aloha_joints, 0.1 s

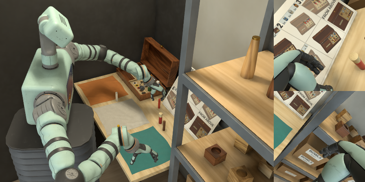R joints 34 81 -44 135 63 -73 81, 400 -259 202, 0 0 -100, 99 17 0, 81, tips 13 -10 103, 18 89 104, 3 90 105. L joints 38 58 -45 101 56 -71 70, 525 272 121, 0 -1 -100, -100 1 0, 37, tips 12 -15 105, 18 -64 106, 3 -64 105. Torso joints 297. Base. Camera 313 -1149 1218, 5 81 -59, 100 -6 0
[0.667, 1.004, -0.787, 1.764, 0.984, -1.231, 1.228, 0.45, 0.012, -0.015, 0.105, 0.018, -0.064, 0.106, 0.003, -0.064, 0.105, 0.596, 1.411, -0.765, 2.361, 1.106, -1.281, 1.419, 1.00, 0.013, -0.010, 0.103, 0.018, 0.089, 0.104, 0.003, 0.090, 0.105, 0.297, 0.000, 0.000, 0.000]

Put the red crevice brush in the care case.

[0.717, 0.896, -0.813, 1.750, 0.950, -1.343, 1.330, 0.46, 0.013, -0.014, 0.105, 0.018, -0.064, 0.106, 0.003, -0.064, 0.105, 0.596, 1.412, -0.764, 2.361, 1.106, -1.279, 1.419, 1.00, 0.013, -0.010, 0.103, 0.018, 0.089, 0.104, 0.003, 0.090, 0.105, 0.297, 0.000, 0.000, -0.001]
